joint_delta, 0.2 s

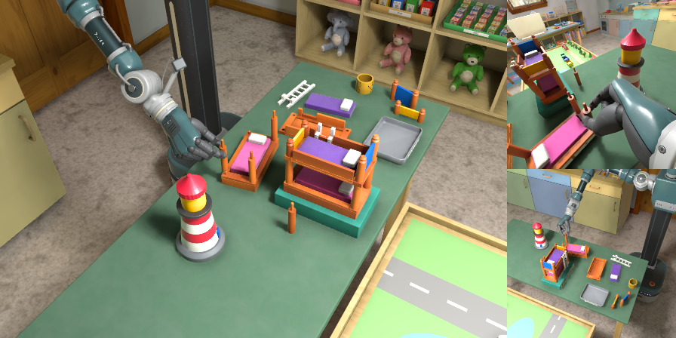R joints 45 102 -83 97 57 7 95, 456 -521 104, 52 51 -69, 71 -71 1, 4, tips 16 33 124, 16 59 125, 6 45 63, -10 43 56, -22 42 51. Torso joints 627. Base. Camera 999 -1113 832, -43 56 -70, 81 58 -3

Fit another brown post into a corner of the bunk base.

R575493430499556498424496t501512496i502490497r500500500l500500500 B500500500
